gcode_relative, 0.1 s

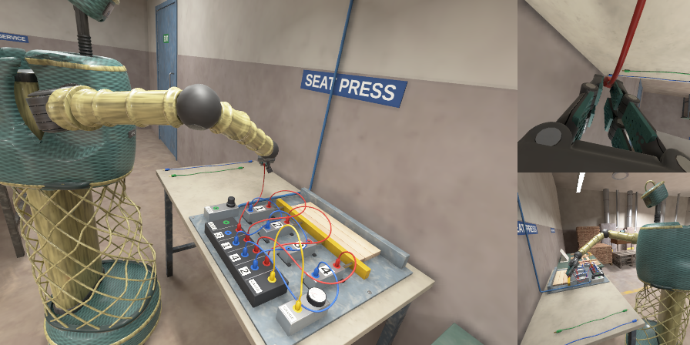R 791 178 209, 3 85 -52, -100 4 1, 14. Base. Camera 688 -1067 649, 6 92 -38, 99 -1 12

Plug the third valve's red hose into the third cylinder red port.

G91 G1 X8.2 Y-20.5 Z9.9 A-3.2 B0.2 C0.1 S0.2
